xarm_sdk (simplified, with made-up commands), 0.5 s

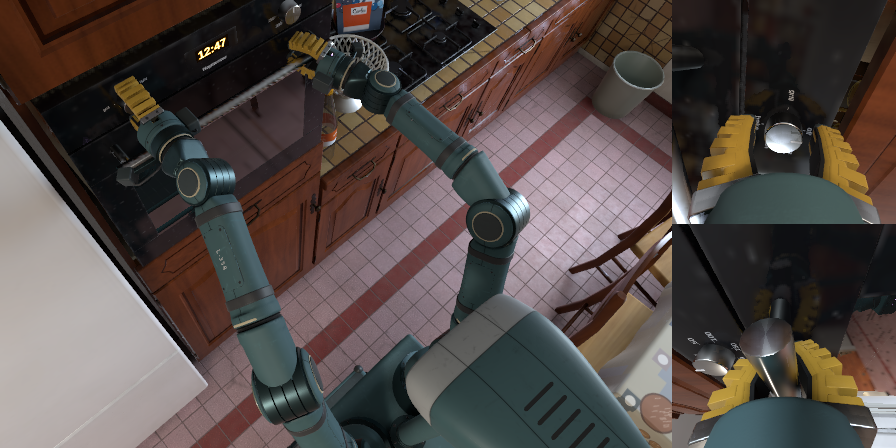R 711 -244 1538, 94 34 8, 9 0 -100, 13. L 713 104 1626, 100 0 0, 0 3 100, 55. Camera 114 283 2302, 29 -37 -89, -68 -73 8
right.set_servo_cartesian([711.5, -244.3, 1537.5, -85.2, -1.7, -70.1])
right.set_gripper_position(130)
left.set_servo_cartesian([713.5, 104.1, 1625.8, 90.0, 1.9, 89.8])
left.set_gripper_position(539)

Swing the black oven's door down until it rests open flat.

right.set_servo_cartesian([712.2, -244.4, 1537.0, -85.3, -1.7, -70.1])
right.set_gripper_position(3)
left.set_servo_cartesian([696.4, 104.3, 1630.6, 90.0, 1.4, 89.8])
left.set_gripper_position(526)
